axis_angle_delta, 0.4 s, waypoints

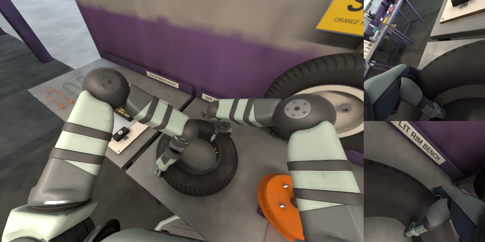R 545 -110 58, -14 16 -98, 64 -74 -21, 81, tips 13 -10 103, 18 90 104, 3 90 104, -11 88 102. L 355 110 60, 13 -15 -98, 62 -76 20, 81, tips 13 12 102, 18 -87 105, 3 -86 106, -11 -85 103. Base. Camera 131 13 638, 64 11 -76, 16 -99 0

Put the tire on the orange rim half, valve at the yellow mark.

right position: -1.7 -1.4 4.2; rotation: -0.04 -0.03 -1.00 9.0; gripper: 7.2; thumb: 0.2 4.4 0.0; index: -0.1 -2.3 0.4; middle: 0.0 -1.4 0.1; ring: 0.1 -0.9 0.2
left position: 1.9 1.2 4.2; rotation: -0.02 0.01 -1.00 8.5; gripper: 7.1; thumb: 0.1 -4.2 0.2; index: -0.1 2.8 0.3; middle: 0.0 1.5 0.0; ring: 0.0 0.6 0.1
base: 0.0 0.0 0.0
